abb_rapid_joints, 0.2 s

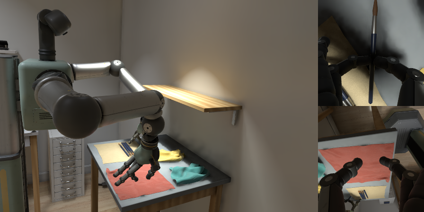R joints 114 88 -115 125 -80 12 -52, 366 -372 109, -1 25 -97, -100 0 1, 30, tips 0 -25 145, 23 103 129, 0 23 147, -23 98 133. L joints 101 8 -125 86 -72 1 -46, 574 133 26, 14 30 -94, 85 -53 -4, 3, tips 0 14 129, 23 -78 145, 0 -7 130, -23 -89 140. Torso joints 698. Base. Camera 72 -1086 560, 42 88 -22, 91 -42 7
T_ROB_R: MoveAbsJ [114.0,87.6,-114.8,125.5,-80.3,12.1,-51.6], vmax, fine, tool0;
T_ROB_R: g_MoveTo 30.4;
T_ROB_R: Set_thumb [0.0,-24.9,144.8];
T_ROB_R: Set_index [23.0,102.8,129.1];
T_ROB_R: Set_middle [0.0,23.2,146.8];
T_ROB_R: Set_ring [-23.0,97.9,133.3];
T_ROB_L: MoveAbsJ [101.0,8.1,-125.1,86.3,-72.3,0.9,-45.5], vmax, fine, tool0;
T_ROB_L: g_MoveTo 2.9;
T_ROB_L: Set_thumb [0.0,13.6,128.7];
T_ROB_L: Set_index [23.0,-77.9,145.3];
T_ROB_L: Set_middle [0.0,-7.0,130.5];
T_ROB_L: Set_ring [-23.0,-89.1,140.0];
Set_torso [698.4];
Set_base [0.0,0.0,0.0];

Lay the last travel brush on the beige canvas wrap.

T_ROB_R: g_MoveTo 30.6;
T_ROB_R: Set_thumb [0.0,-24.6,144.8];
T_ROB_R: Set_index [23.0,102.5,129.5];
T_ROB_R: Set_middle [0.0,23.1,146.8];
T_ROB_R: Set_ring [-23.0,102.5,128.6];
T_ROB_L: MoveAbsJ [101.7,8.6,-124.5,87.9,-73.2,1.1,-44.1], vmax, fine, tool0;
T_ROB_L: g_MoveTo 0.0;
T_ROB_L: Set_thumb [0.0,9.9,126.4];
T_ROB_L: Set_index [23.0,-77.5,145.5];
T_ROB_L: Set_middle [0.0,-1.4,126.5];
T_ROB_L: Set_ring [-23.0,-88.3,140.5];
Set_base [0.0,-0.1,0.0];
